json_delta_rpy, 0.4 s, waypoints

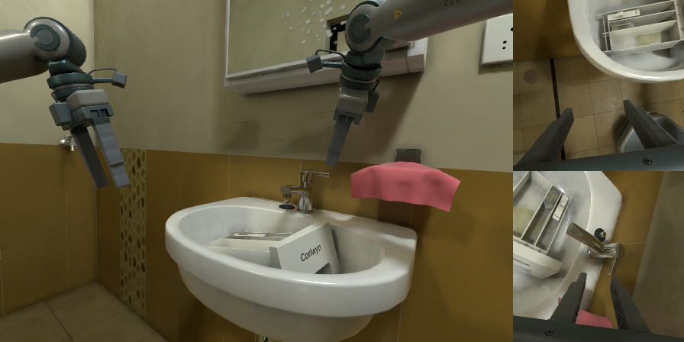R 790 107 299, 49 36 -79, 80 18 58, 42. L 449 441 224, 27 -14 -95, -2 -99 14, 88. Camera 235 -76 299, 81 58 -9, 59 -81 4

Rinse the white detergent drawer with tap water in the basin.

{"right": {"position": {"x": 38.9, "y": 19.3, "z": -9.5}, "rotation": {"roll": 4.6, "pitch": 1.3, "yaw": -8.1}}, "left": {"position": {"x": 44.7, "y": -87.7, "z": -15.6}, "rotation": {"roll": -1.7, "pitch": -3.0, "yaw": -0.4}}}
